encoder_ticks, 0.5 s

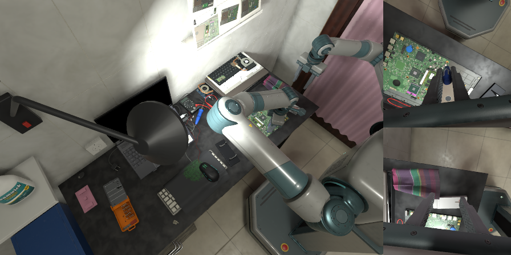R joints 67 61 -58 122 87 -106 -32, 497 -347 148, 0 0 -100, -100 1 0, 60. L joints 107 9 -111 120 97 -67 -39, 430 -32 116, -1 1 -100, -58 82 1, 19. Torso joints 627. Base. Camera 252 577 1131, 39 -27 -88, -65 -76 -5
2815,2742,1388,3434,3036,844,1683,60,3267,2150,790,3409,3151,1289,1608,19,627,0,0,2048

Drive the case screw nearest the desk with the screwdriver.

2815,2743,1388,3434,3036,844,1683,60,3308,2136,746,3406,3176,1346,2396,0,627,0,0,2048
